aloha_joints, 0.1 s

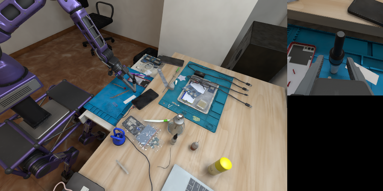R joints 19 58 -24 105 57 -18 -4, 409 -467 726, 10 -70 -71, -99 -14 0, 48. Torso joints 57. Camera -82 -803 1343, 56 31 -77, 51 -86 3
[0.340, 1.020, -0.425, 1.834, 0.988, -0.307, -0.078, 0.60, 0.057]

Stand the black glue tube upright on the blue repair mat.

[0.305, 0.976, -0.471, 1.857, 1.021, -0.267, -0.113, 0.60, 0.057]
